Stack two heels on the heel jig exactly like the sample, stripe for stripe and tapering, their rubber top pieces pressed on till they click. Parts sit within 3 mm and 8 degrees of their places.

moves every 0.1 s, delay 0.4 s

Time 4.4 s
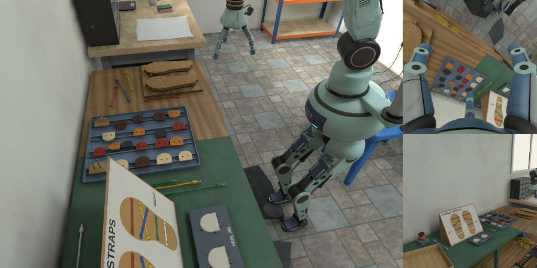C544 R530620489500600500525500403142t500418647i571541647m429541647e612529482

hold
R499496500
R499488500e500489500
R499481500500500501500e499478501
R498480499e498473501
R499489499e497480501
R502497500500500499500e497491501
R504501501500500499500
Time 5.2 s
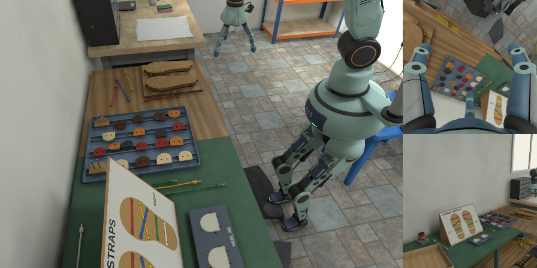C544 R530614489499600500525500403142t500418647i571541647m429541647e613525482

hold
hold
hold
hold
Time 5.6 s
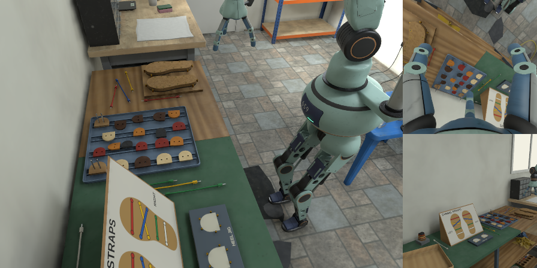C544 R530612489500600500525500403142t500418647i571541647m429541647e612520482

R499500500 B505500500
B515499500
B527499500
B539498500
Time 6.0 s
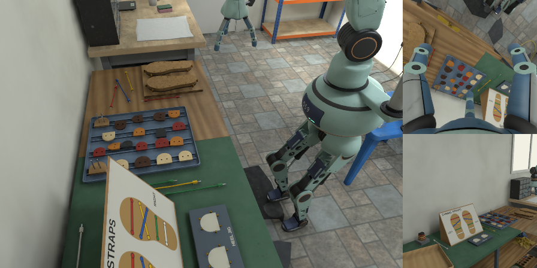C544 R530612489500600500525500403142t500418647i571541647m429541647e612520482

B548498500
B556497500
B561497499
B564497499
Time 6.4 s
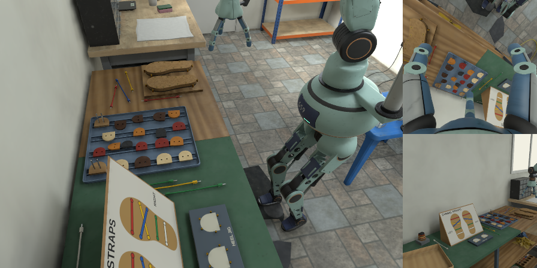C544 R520612487500600500525500403142t500418647i571541647m429541647e602520480

B565497500
B564497500
B561497500
B557497500
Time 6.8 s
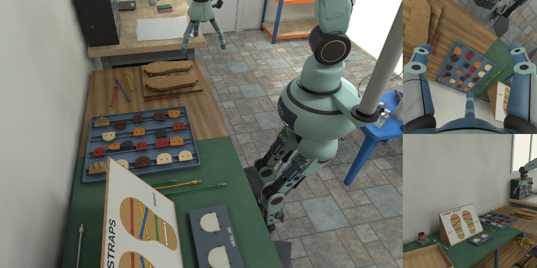C544 R494612482500600500525500403142t500418647i571541647m429541647e576520475

B549497500
B541498499
B530499499
B519499500
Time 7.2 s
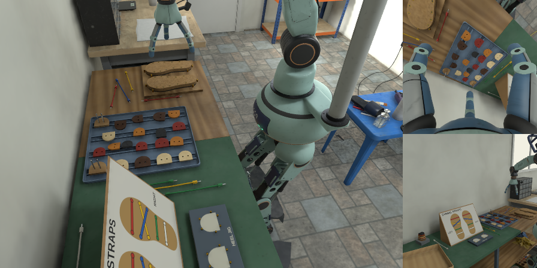C544 R465612476500600500525500403142t500418647i571541647m429541647e550520470

hold
hold
hold
hold
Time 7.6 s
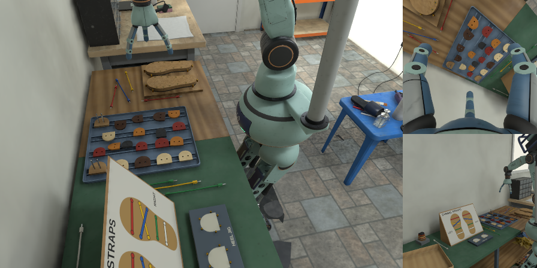C544 R453612474501600500525500403142t500418647i571541647m429541647e536520468

hold
hold
hold
R501500500
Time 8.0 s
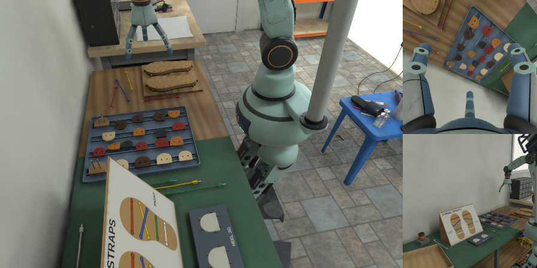C544 R454612474500600500525500403142t500418647i571541647m429541647e536520468

hold
hold
R498502497500501500500t500505500i495497500m505497500
R496505494500503500500t500512500i490494500m510494500
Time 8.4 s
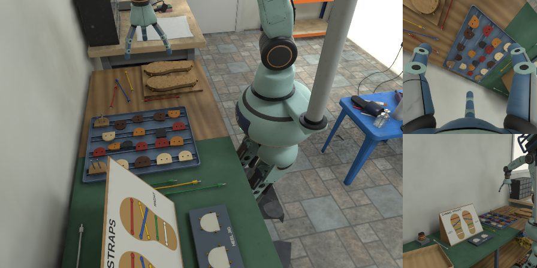C544 R454612474500600500525500403142t500418647i571541647m429541647e536520468

R493510489500505500500t500511500i490494500m510494500
R489514485500507500500t500509499i491495499m509495499
R485518480500510500500t500506500i491495500m509495500
R483521475500512500500t500505500i490495500m510495500
R482523473500512500500t500506500i490494500m510494500
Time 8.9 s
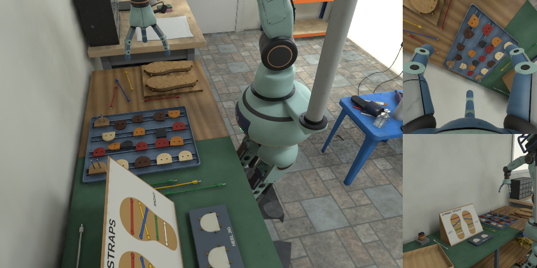C544 R453613473500600500522500402129t500427647i563536647m437536647e534521467

R480525472500513501500t500507500i490494500m510494500
R480525471499514501500t500508500i490494500m510494500
R480525471499513500500t500508500i490494500m510494500
R480525471499513500500t500508500i495497500m505497500
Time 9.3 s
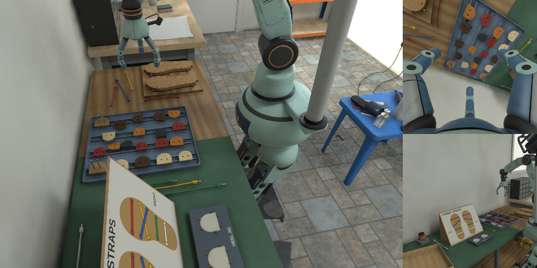C544 R446622463501600501507501400106t500436647i551530647m449530647e525525464

R480525471500514501500t500509500i496498500m504498500
R481525472500514501500t500509500i497498500m503498500
R481525471499513501500t500500499i498499500m502499500
R480525470499513501500t500508499i487492497m513492497
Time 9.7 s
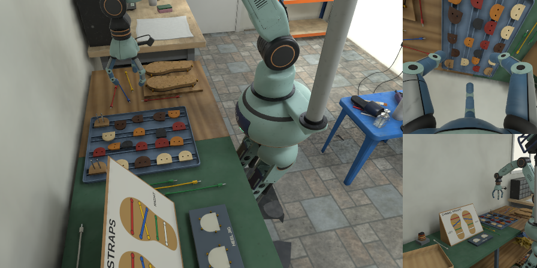C544 R436634449501600500484500401079t500447647i539522647m461522647e513532459

R480525471500514500500t500505500i499499500m501499500
R480526471500514500500
R480526471499513501500t500501501i505503501m495503501
R480525471499513501500t500501500
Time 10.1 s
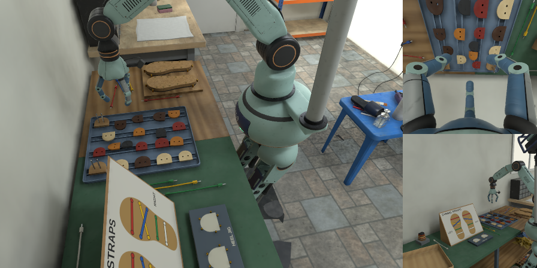C544 R428645436500600500464500407067t500454646i534520646m466520646e503541453

R480525471500513501500
R480525471500513501500
R480526471499513501500
R482525475499512501500
